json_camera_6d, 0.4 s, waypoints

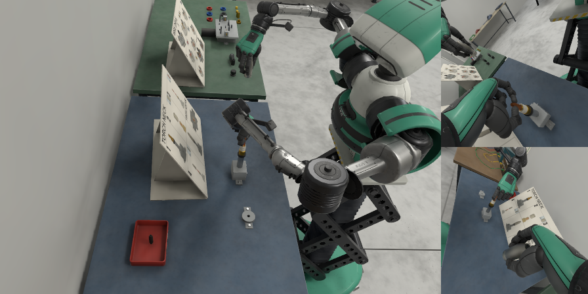R 105 -290 1336, -9 72 68, -56 53 -64, 21, tips 15 29 124, 24 65 125, 6 65 125, -10 43 56, -22 42 51. L 75 -19 1195, -9 72 69, -34 63 -70, 0, tips 18 -36 106, 22 -57 108, 6 -45 63, -10 -43 56, -22 -41 51. Base. Camera 973, 8 -72 -69
{"right": {"position": [0.105, -0.290, 1.336], "rotation": [0.825, 0.442, -0.354, -0.558, 0.532, -0.637], "gripper": 0.021, "thumb": [0.015, 0.029, 0.124], "index": [0.024, 0.065, 0.125], "middle": [0.006, 0.065, 0.125], "ring": [-0.010, 0.043, 0.056], "little": [-0.022, 0.042, 0.051]}, "left": {"position": [0.075, -0.019, 1.195], "rotation": [0.936, 0.298, -0.187, -0.340, 0.631, -0.697], "gripper": 0.000, "thumb": [0.018, -0.036, 0.106], "index": [0.022, -0.057, 0.108], "middle": [0.006, -0.045, 0.063], "ring": [-0.010, -0.043, 0.056], "little": [-0.022, -0.041, 0.051]}, "base": [0.000, 0.000, 0.000]}

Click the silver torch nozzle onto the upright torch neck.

{"right": {"position": [0.105, -0.290, 1.335], "rotation": [0.825, 0.442, -0.353, -0.558, 0.532, -0.637], "gripper": 0.006, "thumb": [0.017, 0.046, 0.119], "index": [0.022, 0.055, 0.122], "middle": [0.006, 0.058, 0.122], "ring": [-0.010, 0.042, 0.056], "little": [-0.022, 0.042, 0.051]}, "left": {"position": [0.078, -0.018, 1.197], "rotation": [0.264, 0.685, -0.679, -0.961, 0.125, -0.248], "gripper": 0.000, "thumb": [0.021, -0.046, 0.100], "index": [0.021, -0.044, 0.100], "middle": [0.006, -0.045, 0.063], "ring": [-0.010, -0.043, 0.056], "little": [-0.021, -0.041, 0.052]}, "base": [0.000, 0.000, 0.000]}
